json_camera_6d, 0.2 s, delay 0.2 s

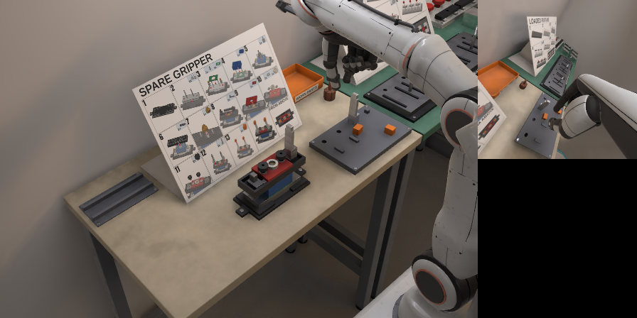R 252 -195 1310, 4 75 66, 75 -46 47, 6, tips 21 47 176, 22 87 178, 9 61 106, -14 57 94, -31 55 84. Base. Camera 942, -4 -74 -67
{"arm": {"position": [0.252, -0.195, 1.310], "rotation": [-0.656, -0.481, 0.582, 0.754, -0.458, 0.470], "gripper": 0.006, "thumb": [0.021, 0.047, 0.176], "index": [0.022, 0.087, 0.178], "middle": [0.009, 0.061, 0.106], "ring": [-0.014, 0.057, 0.094], "little": [-0.031, 0.055, 0.084]}, "base": [0.000, 0.000, 0.000]}

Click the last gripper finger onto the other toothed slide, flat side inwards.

{"arm": {"position": [0.301, -0.208, 1.369], "rotation": [-0.658, -0.485, 0.576, 0.752, -0.460, 0.472], "gripper": 0.006, "thumb": [0.021, 0.047, 0.176], "index": [0.022, 0.087, 0.178], "middle": [0.009, 0.061, 0.106], "ring": [-0.014, 0.057, 0.093], "little": [-0.030, 0.055, 0.084]}, "base": [0.000, 0.000, 0.000]}
